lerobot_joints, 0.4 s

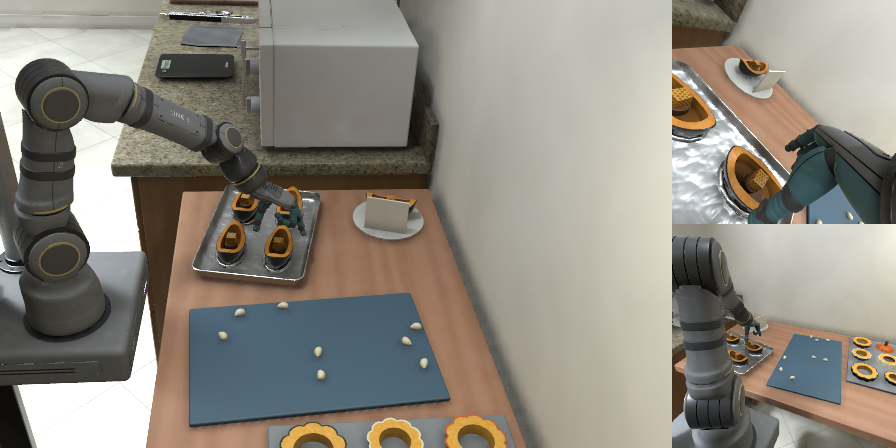R joints -26 3 3 123 -46 32 75, 445 148 939, 0 0 -100, 98 -18 0, 56, tips 13 -7 104, 13 85 105, 6 37 62. Torso joints 502. Base. Camera 412 -975 1746, 10 81 -58, 99 -9 5
{"j1.pos": -26.4, "j2.pos": 2.9, "j3.pos": 2.5, "j4.pos": 123.1, "j5.pos": -46.2, "j6.pos": 32.4, "j7.pos": 74.5, "grip.pos": 69, "thumb_x.pos": 12.6, "thumb_y.pos": -7.4, "thumb_z.pos": 103.9, "index_x.pos": 12.5, "index_y.pos": 85.4, "index_z.pos": 105.0, "middle_x.pos": 5.5, "middle_y.pos": 36.6, "middle_z.pos": 62.4, "t1.pos": 502.1, "forward.pos": 0.0, "left.pos": 0.0, "turn_left.pos": 0.0}

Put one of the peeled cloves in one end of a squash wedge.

{"j1.pos": -19.5, "j2.pos": 1.4, "j3.pos": -2.7, "j4.pos": 124.7, "j5.pos": -41.2, "j6.pos": 26.1, "j7.pos": 57.7, "grip.pos": 35, "thumb_x.pos": 13.3, "thumb_y.pos": 13.2, "thumb_z.pos": 90.2, "index_x.pos": 13.1, "index_y.pos": 65.5, "index_z.pos": 91.3, "middle_x.pos": 5.5, "middle_y.pos": 36.7, "middle_z.pos": 62.4, "t1.pos": 502.1, "forward.pos": -0.1, "left.pos": -0.1, "turn_left.pos": 0.0}
